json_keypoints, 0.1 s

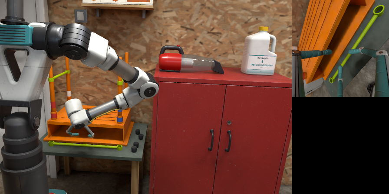R 461 -97 550, 67 7 -74, -74 2 -67, 61, tips 0 -37 186, 32 18 186, -32 18 186. Base. Camera -821 -520 1154, 96 6 -28, 7 -100 3
{"arm": {"points": [379.9, -105.5, 638.7, 490.7, -98.3, 577.6, 430.4, -96.5, 522.8], "thumb": [0.0, -37.1, 186.0], "index": [32.1, 18.5, 186.2], "middle": [-32.3, 18.4, 186.2]}, "base": [0.0, 0.0, 0.000]}

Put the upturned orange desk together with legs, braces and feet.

{"arm": {"points": [373.3, -99.7, 608.9, 486.8, -98.9, 552.5, 428.8, -98.8, 494.9], "index": [32.3, 18.7, 186.2], "middle": [-32.5, 18.5, 186.3]}, "base": [0.0, -0.1, 0.000]}
